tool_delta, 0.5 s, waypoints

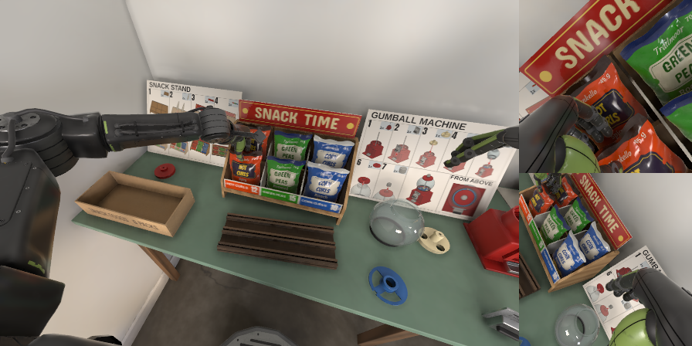R 374 246 218, -1 100 0, -31 0 95, 96, tips 15 -12 123, 21 106 124, 4 106 125, -13 107 122, -28 104 102. L -53 423 512, 3 99 13, -28 14 -95, 32, tips 16 -26 124, 21 -73 126, 4 -74 127, -13 -63 121, -27 -66 109. Base. Head 9 45. Camera 583, 0 71 70, 100 0 0

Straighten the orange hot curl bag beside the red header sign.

R500500500 L500502476500500500495t499500501i500505500m499505499r500495501l500496500 B500500500
